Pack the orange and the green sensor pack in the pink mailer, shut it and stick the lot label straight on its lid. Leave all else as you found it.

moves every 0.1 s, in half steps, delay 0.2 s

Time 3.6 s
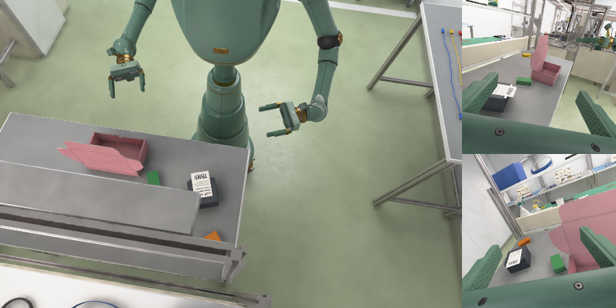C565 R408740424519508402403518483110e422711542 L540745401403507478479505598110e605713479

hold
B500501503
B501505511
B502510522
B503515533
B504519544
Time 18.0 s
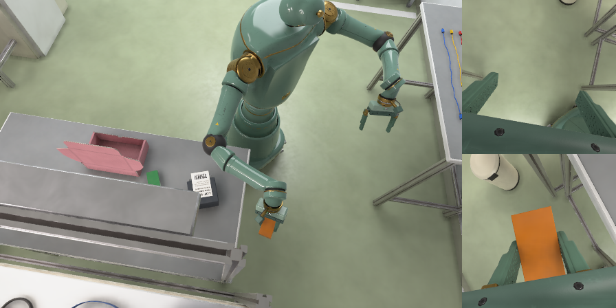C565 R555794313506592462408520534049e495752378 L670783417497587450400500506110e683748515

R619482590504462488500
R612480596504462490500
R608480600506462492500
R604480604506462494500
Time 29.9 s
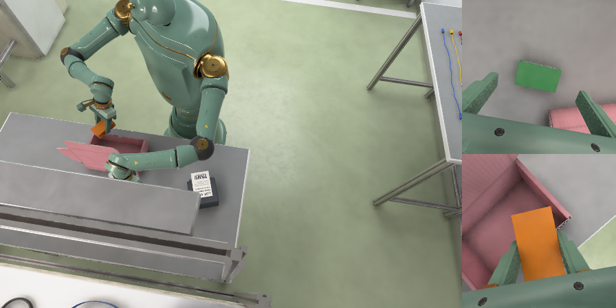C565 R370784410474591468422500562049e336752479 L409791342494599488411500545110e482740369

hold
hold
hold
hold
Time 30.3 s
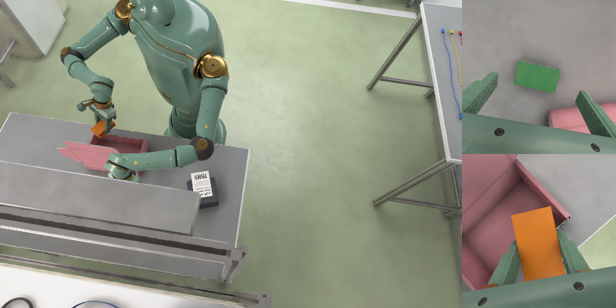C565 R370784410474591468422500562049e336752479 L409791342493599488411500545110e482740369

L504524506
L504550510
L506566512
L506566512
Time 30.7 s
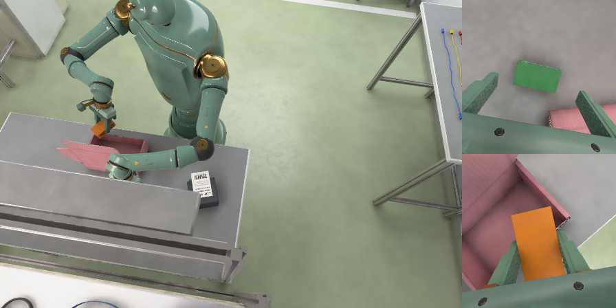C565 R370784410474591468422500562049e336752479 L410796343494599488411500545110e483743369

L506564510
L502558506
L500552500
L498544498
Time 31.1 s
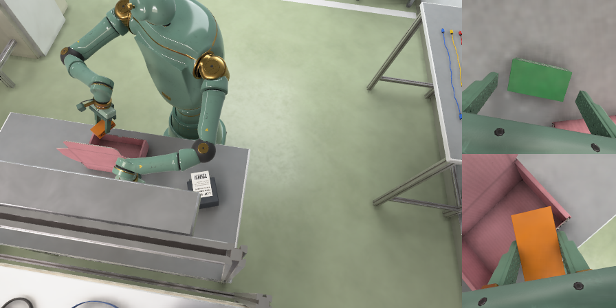C565 R370784410474591468422500562049e336752479 L410809345494599488411500545110e483750371

L500526500
hold
hold
L502498500500500500468
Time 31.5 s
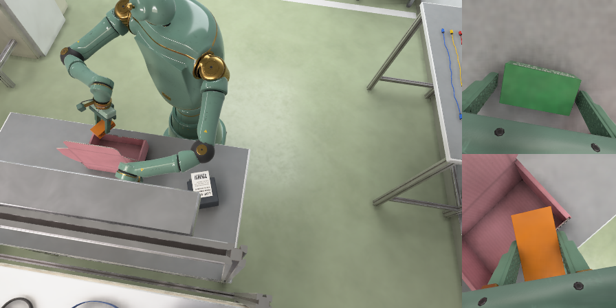C565 R370784410474591468422500562049e336752479 L410815345494599488411500545110e483753372

hold
L500498500
hold
hold
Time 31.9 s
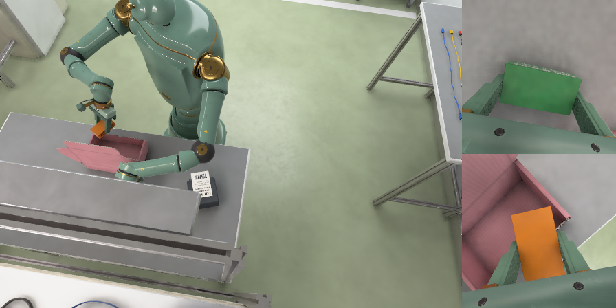C565 R370784410474591468422500562049e336752479 L410815345494599488411500545089e483753372

hold
L506476498
L516452494
L530432490
L546424489
L570422489
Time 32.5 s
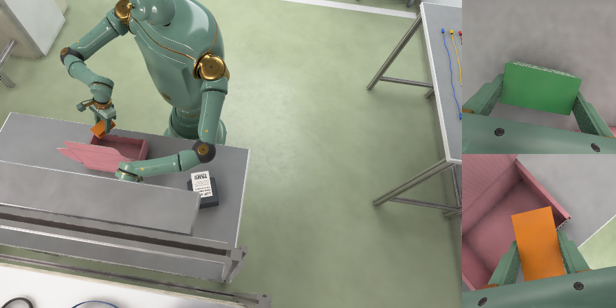C565 R370784410474591468422500562049e336752479 L412809344493599487411500545089e486749370

L590426493
L602430504500504498500
L600432518500510498500
L579444549502520498500
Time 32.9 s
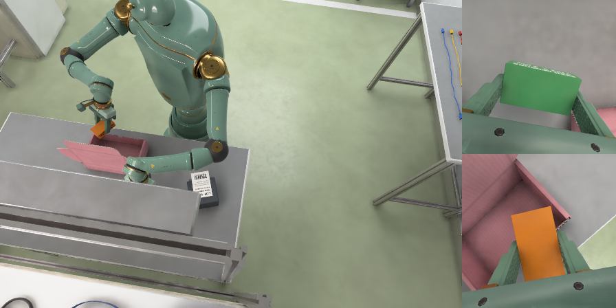C565 R370784410474591468422500562049e336752479 L427794342493599487411500545089e503741369

L553458575502526498500
L531474573502524498500
L517484554502518498500
L508492528
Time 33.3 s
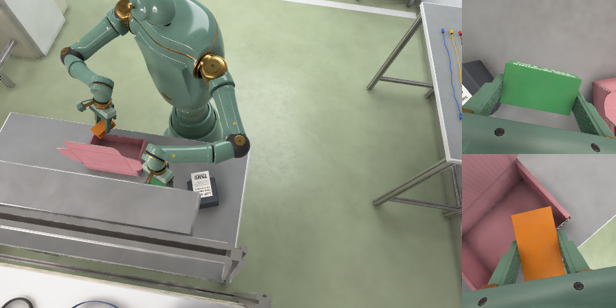C565 R370784410474591468422500562049e336752479 L442783353492599488418500557089e518736372

hold
L502500502
L500500502500502500500
hold
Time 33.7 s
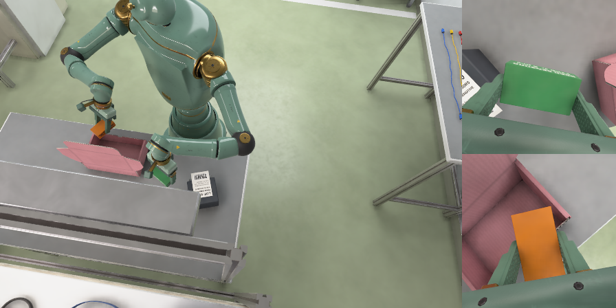C565 R370784410474591468422500562049e336752479 L443782357492599489421500562089e519736373

L500498502
B500499501
B500494507
B501484520
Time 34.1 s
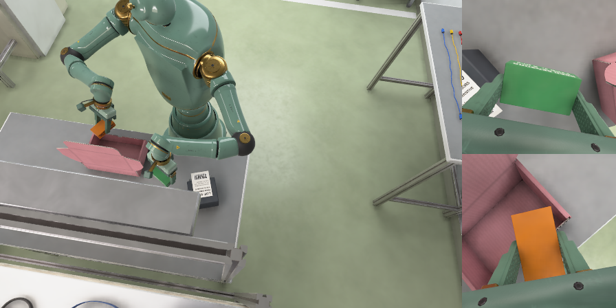C565 R370784410474591468422500562049e336752479 L443782358491599489422500563089e519736373

B501471535
B502460549
B503451560
B503444569
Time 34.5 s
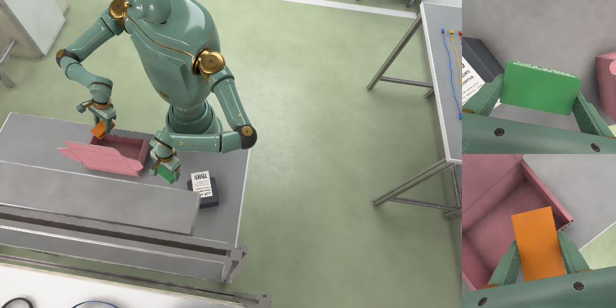C565 R370784409477591466416500555049e329752475 L447782363492599489417500555089e521736385

B504440575
B505438576
B505438576
B504442571
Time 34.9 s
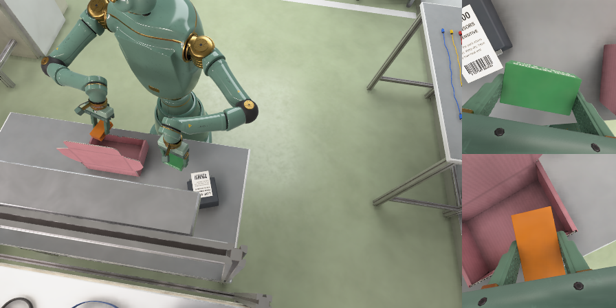C565 R369784406485591462407500537049e316752462 L454782378495599487407500537089e522736415

B503449563
B502457553
B501468540
B500480525
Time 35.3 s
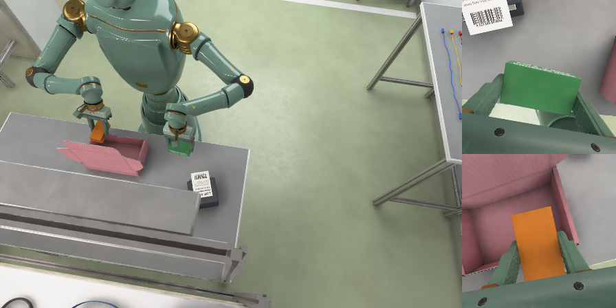C565 R369784404492591460402500519049e307752449 L458782392498599486402500519089e518736440

B500491511
hold
hold
hold
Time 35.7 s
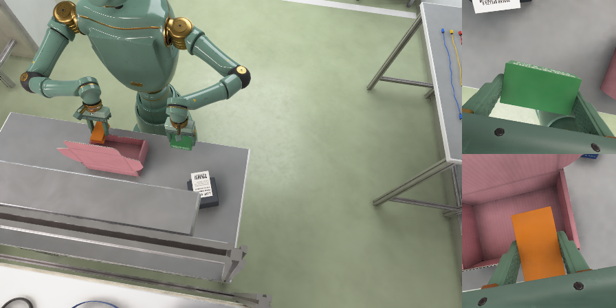C565 R369784403494591459401500514049e305752446 L459782395498599486401500514089e516736447

hold
hold
hold
R496510478
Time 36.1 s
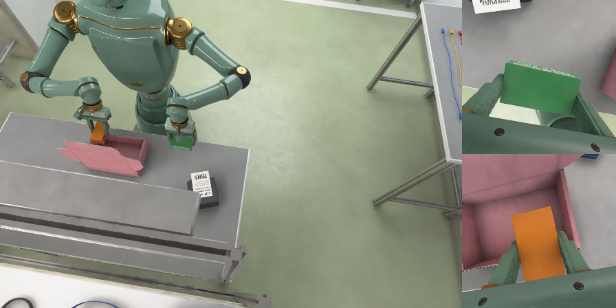C565 R369784403494591459401500514049e305752446 L459782395498599486401500514089e516736447

R491524454
R489546444
R491564448
R495580466
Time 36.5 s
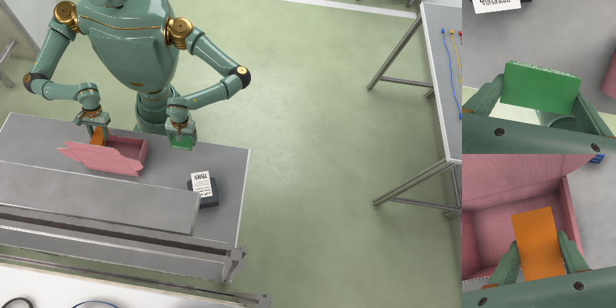C565 R368789396494592460401500514049e307757447 L459782395498599486401500514089e516736447

R496584482
R498574492
R498560496
R500546500
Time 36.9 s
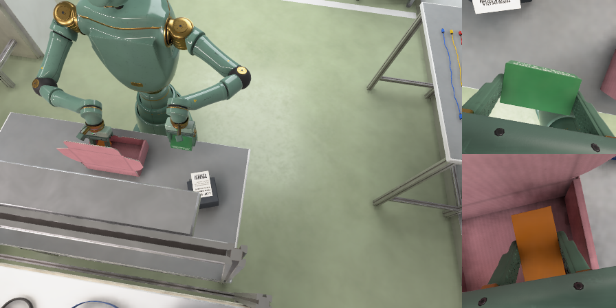C565 R367806390494591460401500514049e309766450 L459782395498599486401500514089e517736447

R500534502
R500516500
R500506500500500498514 L496498502
R500500502500500498513 L474502504
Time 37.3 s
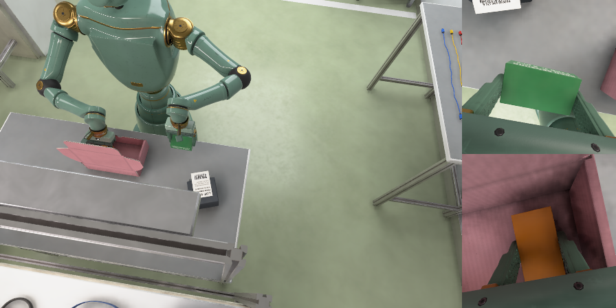C565 R367813390494591460401500514049e310770452 L459782395498599486401500514089e517736447

R500496504 L446506505
R500474506 L410510505
R500446510 L384514506
R500414518 L370516508
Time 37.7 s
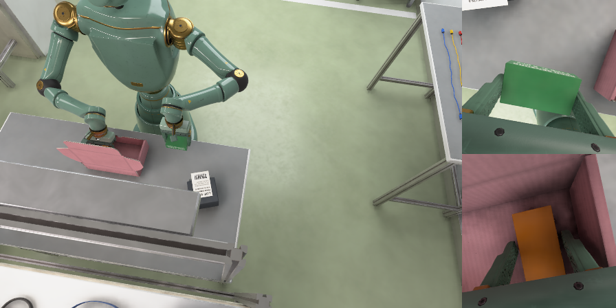C565 R367812391495591460401500514062e309769452 L448783396498599486401500514089e511737440

R496396526498498502500 L368516510
R477404536486484502500e452470507 L366514510
R455426543472470500460 L366516510
R437452547464460497460 L364516510
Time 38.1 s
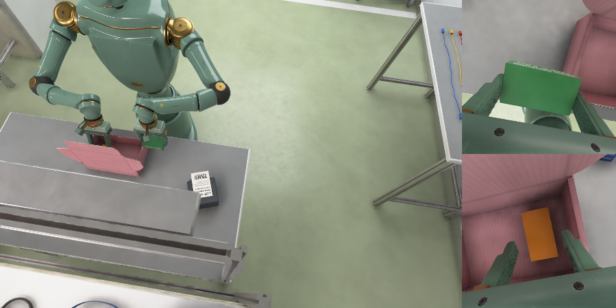C565 R366793396496589455400501510062e304761450 L421787397499599487401501514089e490739426

R437472545462458499460 L368518510
R459502533472468502473 L396534506
R484522520482480502500 L428554501
R498522508 L466572493
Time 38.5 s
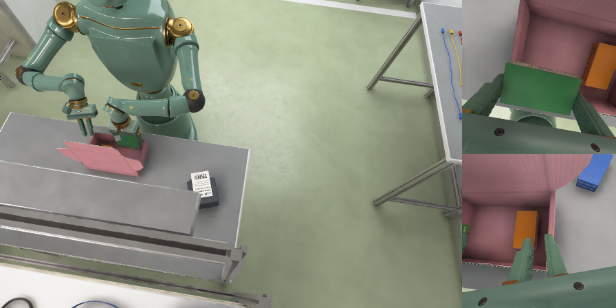C565 R354787404511576437401501483000e284765467 L395792399499599487401501514089e467741419

L488580492
L498572494
L500560496
L502546496498500502500
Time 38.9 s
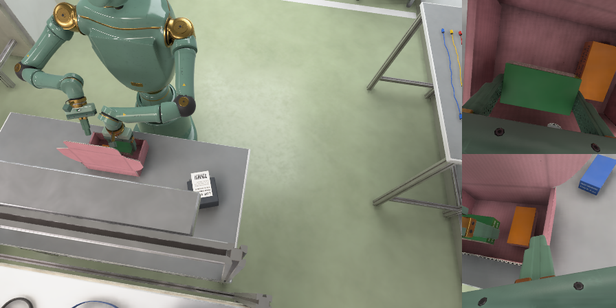C565 R354790405513574435402500479000e282766471 L390807397499599487401501514089e461751421

L502534498
L502518500
L502506502500500500514
L502502502500500500513
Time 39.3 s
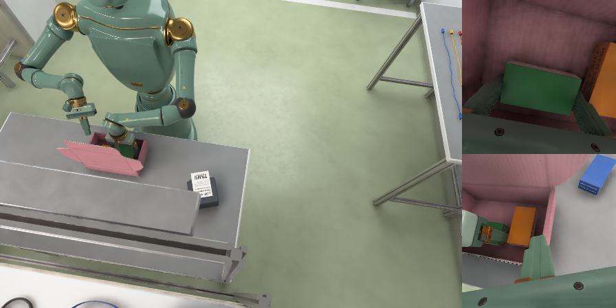C565 R354790405513575435402500480000e282766471 L390815397498599486401500514089e461756423

hold
hold
L500494502
L502470506
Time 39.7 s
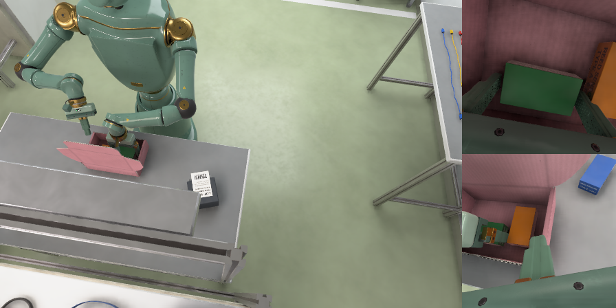C565 R354790405513575435402500480000e282766471 L391815397498599486401500514102e462756423

L502440512
L504406518500498502500
L504384522500492506500
L500372508500468522500
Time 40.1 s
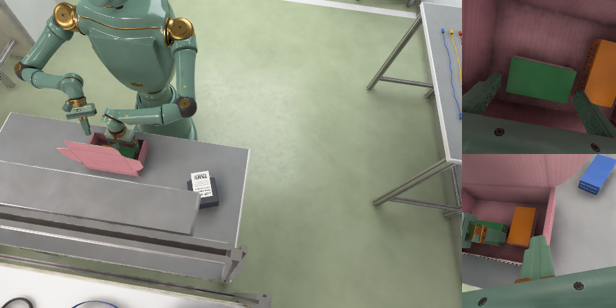C565 R354790405513575435402500480000e282766471 L391804399497599486401499514102e463749421

L498374490499444542470
L496380474497424558500
L497382466495414566500
L497382462495412568500e554484513
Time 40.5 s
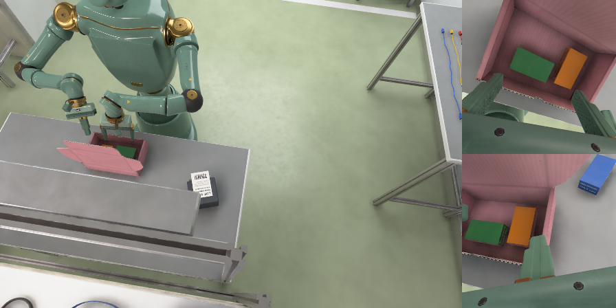C565 R354790405514574435402500480000e282766471 L391778397478595479406473479072e473737420

L499380460495412568500
L501392462497420562500
L503406466497428554500
L502430476497448540500
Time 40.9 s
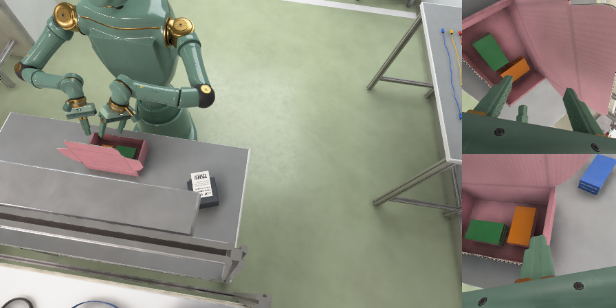C565 R354790405513575435402500480000e282766471 L390755389457578454456438435072e483733422

L502452486496464528500
L502474492498482514500
hold
L500500500500500500500
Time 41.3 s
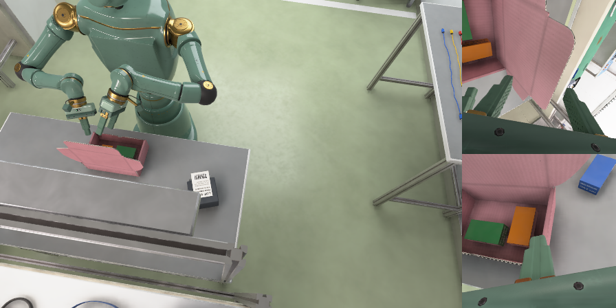C565 R354790405513575435402500480000e282766471 L391744386457568440490431429072e483730422

hold
R502502500 L500502498
R502516500 L500506478
R502530502 L501512454502500500500
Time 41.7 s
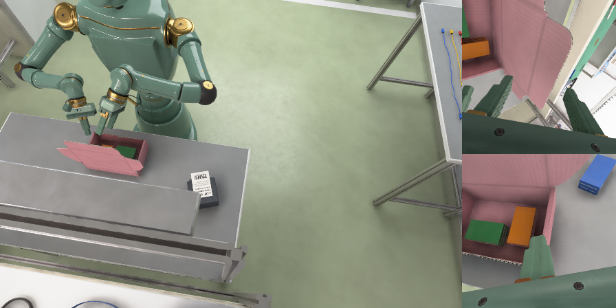C565 R354790405513574435402500480000e283766471 L391744385457568440490431429072e483730422

R502532502 L499522438
R502526500 L497532434502500500500
R502520500 L495542444
R500518502 L495546454
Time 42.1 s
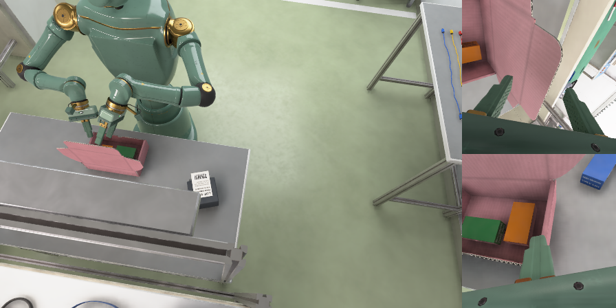C565 R354796405513575435402500480000e283769473 L391749374457569442489432428072e481734422

L497544464
R500510502 L496540472498500500500
L498530490492500500500
L500518506482500502482
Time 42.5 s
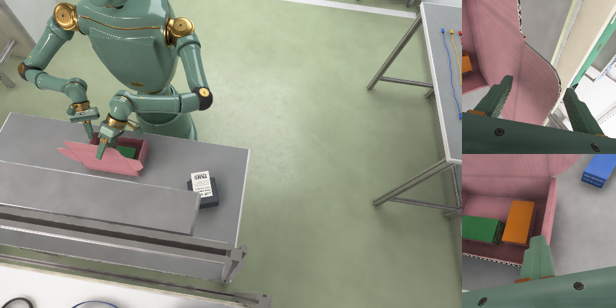C565 R354797405513574434402499480000e283770473 L390758366457569442489432428072e479740422

L502508512470500506500
L502504508458500507491
L502508502452500507500
L500516498450498507490
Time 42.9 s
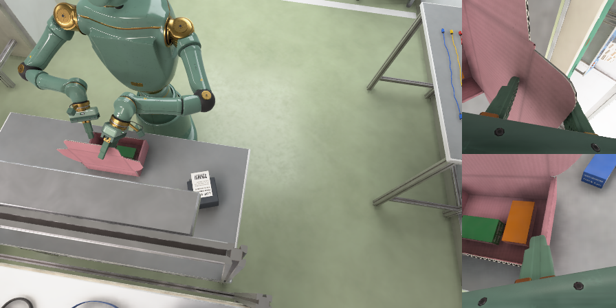C565 R354797405513573433402499480000e283770474 L390759367455554429492418443050e482747424

L500520498450498509500
L500524498448500509488
L500522496448500507500
L500520496452500507490
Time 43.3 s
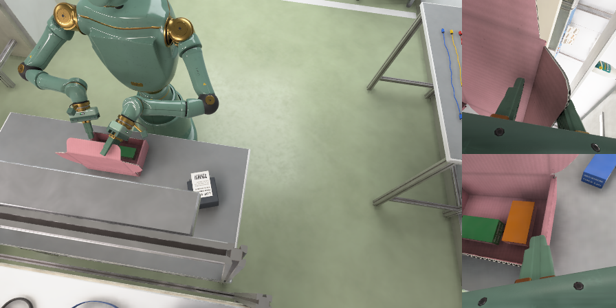C565 R354797405513573433402499480000e283770474 L390761367453522415497403476030e485760430

L500514494458500507500
L500512492464500505496
L500508494478500504500
L500502498494500502540
